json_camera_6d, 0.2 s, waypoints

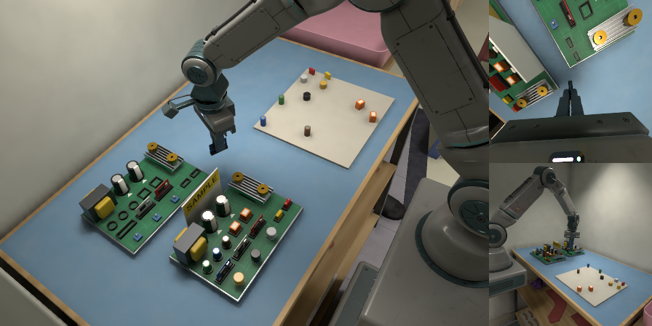R -59 -43 923, 7 65 76, -49 -64 59, 3. Base. Camera 774, -6 -65 -76
{"arm": {"position": [-0.059, -0.043, 0.923], "rotation": [-0.867, 0.415, -0.275, -0.493, -0.640, 0.589], "gripper": 0.003}, "base": [0.000, 0.000, 0.000]}

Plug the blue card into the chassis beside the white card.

{"arm": {"position": [-0.141, 0.012, 0.884], "rotation": [-0.773, 0.514, -0.371, -0.631, -0.565, 0.532], "gripper": 0.000}, "base": [0.000, 0.000, 0.000]}
